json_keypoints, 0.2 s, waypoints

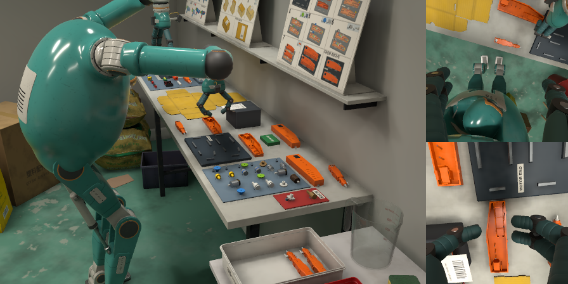R 434 -216 76, 2 -11 -99, -96 27 -5, 38, tips 0 -29 130, 12 26 131, -12 26 131. L 298 -60 311, 0 0 -100, 0 -100 0, 126, tips 0 75 145, 12 -74 147, -12 -74 147. Base. Camera -385 -1627 661, 45 80 -39, 87 -50 -2
{"right": {"points": [431.3, -203.2, 195.1, 461.3, -223.7, 77.2, 405.9, -208.3, 74.5], "thumb": [0.0, -28.8, 130.1], "index": [11.5, 25.6, 130.7], "middle": [-11.5, 26.2, 130.9]}, "left": {"points": [298.3, -59.6, 431.2, 298.3, -132.7, 311.2, 298.3, 13.4, 311.2], "thumb": [0.0, 75.1, 145.4], "index": [11.5, -74.1, 146.5], "middle": [-11.5, -74.1, 146.5]}, "base": [0.0, 0.0, 0.000]}

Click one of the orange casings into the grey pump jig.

{"right": {"points": [436.4, -199.4, 194.1, 470.9, -216.6, 75.4, 406.2, -195.5, 73.1], "thumb": [0.0, -33.2, 130.0], "index": [11.5, 31.5, 130.5], "middle": [-11.5, 31.8, 130.7]}, "left": {"points": [298.4, -59.6, 431.2, 298.4, -132.7, 311.2, 298.3, 13.4, 311.2]}}
